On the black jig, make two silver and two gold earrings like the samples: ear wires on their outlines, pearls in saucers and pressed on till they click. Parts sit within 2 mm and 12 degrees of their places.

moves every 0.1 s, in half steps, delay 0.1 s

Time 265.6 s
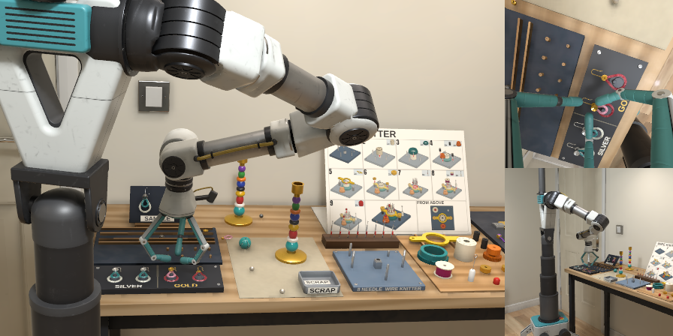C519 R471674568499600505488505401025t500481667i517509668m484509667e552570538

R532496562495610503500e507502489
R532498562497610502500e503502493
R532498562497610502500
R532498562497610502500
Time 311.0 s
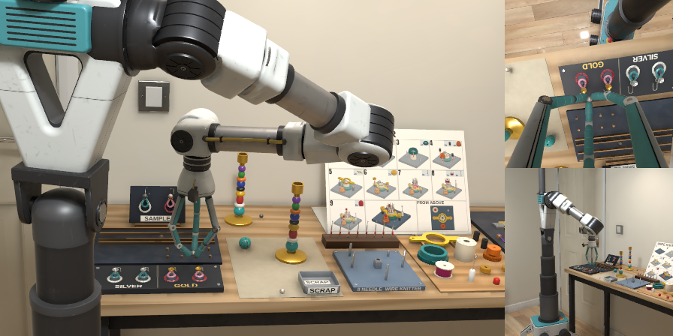C519 R477663565500600500413500550009t500490699i510506699m490506699e557577524

R462528488500502500500
hold
hold
Rt500502500m504499499
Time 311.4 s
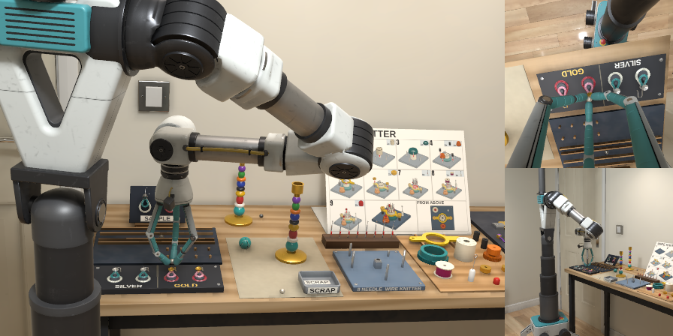C519 R468667562500600500414500551009t500490699i510506699m490506699e551584527

hold
hold
hold
hold
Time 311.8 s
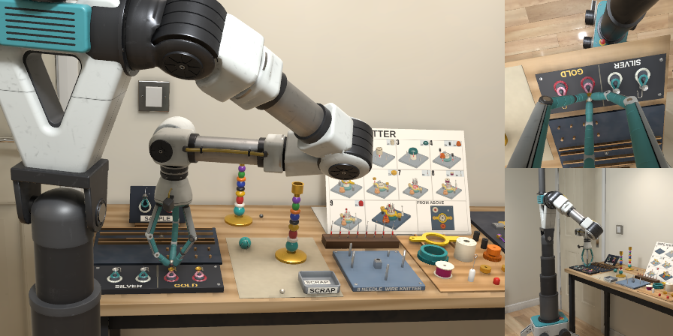C519 R468667562500600500414500551009t500490700i510506699m491506699e551584527

hold
R499500498t500504499i495497499m506496498
R499506498i494497498
R499510498
R496512498
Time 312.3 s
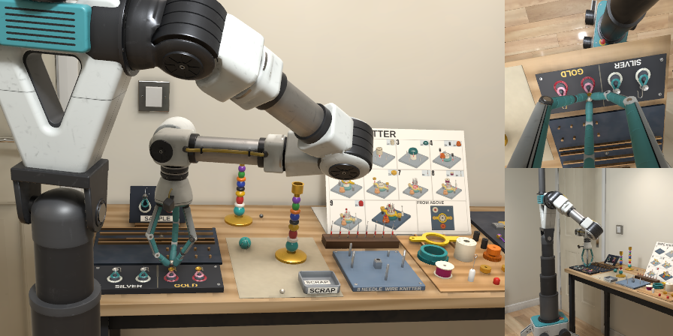C519 R468668562500600500414500551008t500491700i510506699m491506699e551584527

R496512498
hold
hold
hold
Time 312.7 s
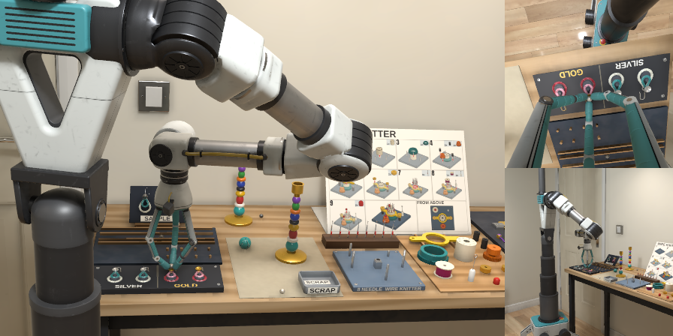C519 R468670562500600500414500551008t500491700i510506699m491506699e551585526

hold
hold
hold
Ri495497498m505497498
Rt500501499i498499499m502499499
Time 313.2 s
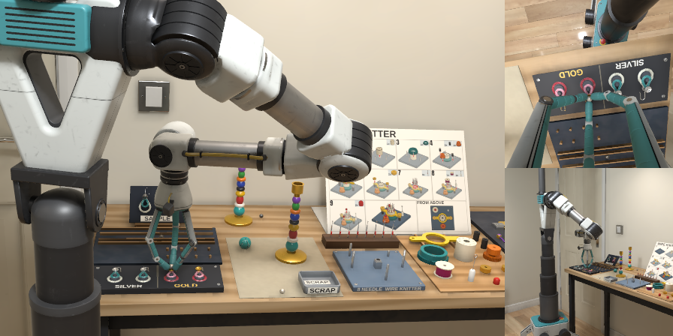C519 R468670562500600500414500551008t500491700i510506699m491505699e551585526

Rt500499500i501500500m499500500
Rt500499500i501501500m499501500
Rt500498500i502501500m498501500
Rt500497500i502501500m498501500
Ri502501500m498501500
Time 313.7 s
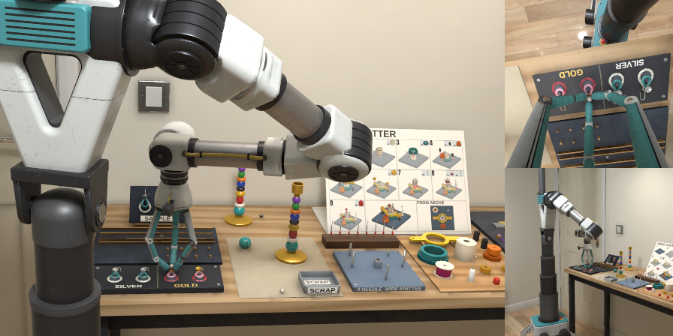C519 R468670562500600500414500551011t500489700i511507699m490506699e551585526

Rt500498500i501500500
hold
R497490499
R497482499t500502500i499499500m501499500
R497480499t500505500i496498500m504497500
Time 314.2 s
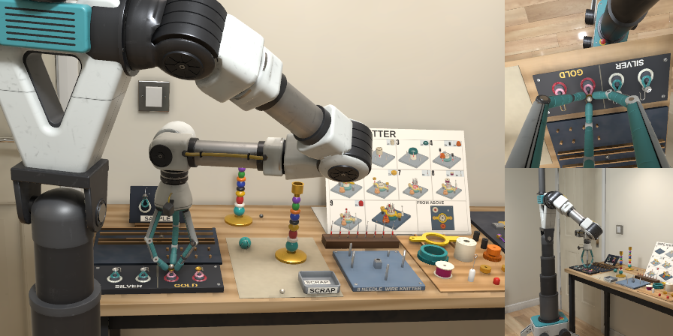C519 R468670562500600500414500551016t500486700i513507699m488507699e551585526

Rt500505500i496498500
Rt500505500i496498500m504498500
R499496498t500505500i496498500m504498500
Rt500505500i496498500m504498500
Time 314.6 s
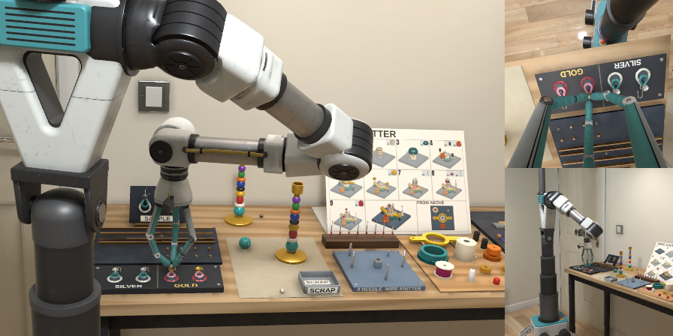C519 R468668562500600500414500551005t500492700i508505699m492504699e551584527

Rt500504500i496498500m504498500
R499504498i496497500m504497500
R496512498t500505498i495497498m506496498
R498518497t500510496i490494495m511493495
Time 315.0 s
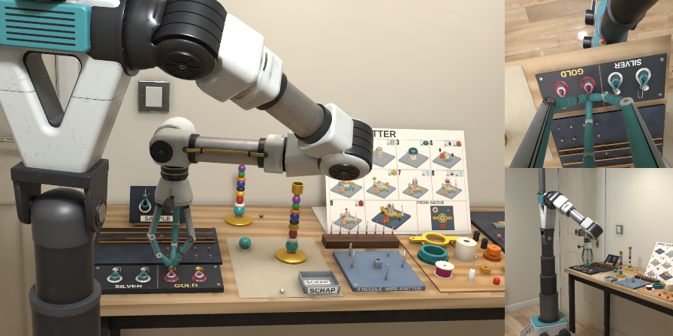C519 R468668563500600500414500551000t500495700i506503700m494503700e551584527

R498522497m510494495
R499522498t500509497i490494496
R499520498
hold
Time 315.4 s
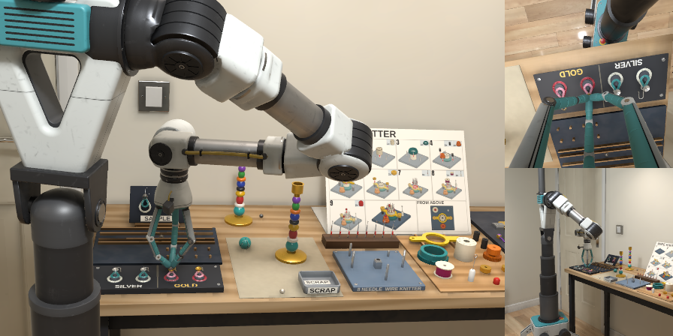C519 R468669562500600500414500550000t500496699i506504699m495504699e551584526

hold
R499504498
R499488498
R499472498
